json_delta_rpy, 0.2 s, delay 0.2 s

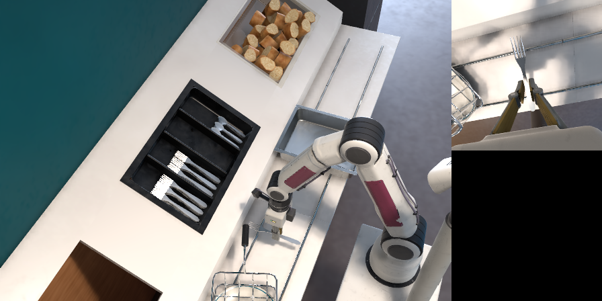R 398 27 85, 2 0 -100, -1 -100 0, 13. Camera 89 902 1643, 31 -56 -77, -91 -41 -6

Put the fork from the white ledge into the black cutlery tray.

{"arm": {"position": {"x": 42.5, "y": -11.3, "z": 19.0}, "rotation": {"roll": -0.1, "pitch": -4.2, "yaw": 0.2}, "grip": 0.00}}
